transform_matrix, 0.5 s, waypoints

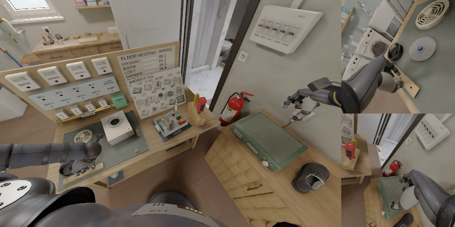R 470 -400 388, 0 0 -100, 99 -14 0, 37, tips 15 11 124, 15 82 126, 6 44 74, -10 40 66, -22 39 60. L 235 477 39, -17 -3 -98, 19 -98 0, 7, tips 15 -31 125, 15 -63 125, 6 -43 74, -10 -40 66, -21 -39 60. Base. Head 8 50. Camera 127 11 717, 64 9 -77, 14 -99 0
right matrix: 0.144 0.990 0.003 0.470 0.990 -0.144 0.001 -0.400 0.001 0.003 -1.000 0.388; gripper: 0.037; thumb: 0.015 0.011 0.124; index: 0.015 0.082 0.126; middle: 0.006 0.044 0.074; ring: -0.010 0.040 0.066; little: -0.022 0.039 0.060
left matrix: 0.967 0.189 -0.172 0.235 0.187 -0.982 -0.030 0.477 -0.174 -0.003 -0.985 0.039; gripper: 0.007; thumb: 0.015 -0.031 0.125; index: 0.015 -0.063 0.125; middle: 0.006 -0.043 0.074; ring: -0.010 -0.040 0.066; little: -0.021 -0.039 0.060
base: 0.000 0.000 0.000
head: 0.138 0.873

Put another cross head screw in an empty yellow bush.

right matrix: 0.144 0.990 0.003 0.470 0.990 -0.144 0.001 -0.401 0.001 0.003 -1.000 0.387; gripper: 0.036; index: 0.015 0.083 0.126; little: -0.022 0.039 0.059
left matrix: 0.967 0.189 -0.171 0.234 0.187 -0.982 -0.030 0.476 -0.174 -0.003 -0.985 0.035; gripper: 0.000; thumb: 0.015 -0.037 0.125; index: 0.015 -0.059 0.125
